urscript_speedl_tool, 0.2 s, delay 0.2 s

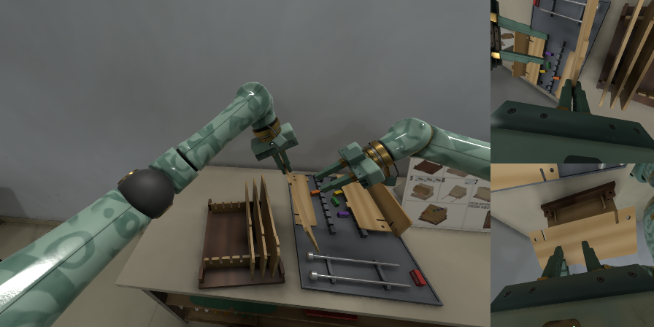R 211 331 329, -75 66 1, -1 0 -100, 36. L 118 321 373, 46 88 -7, -89 46 -3, 5. Base. Head 0 39. Camera 1340, 0 63 78, 100 0 0

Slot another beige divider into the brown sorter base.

speedl(in_tool([0.197, -0.075, 0.004, 0.01, 0.78, 0.06]), a=5) # right
rq_move(171) # right
speedl(in_tool([0.022, 0.101, -0.140, -0.11, 0.00, -0.04]), a=5) # left
rq_move(254) # left
set_base([0.000, 0.000, 0.00])
set_head([0.00, 0.00])
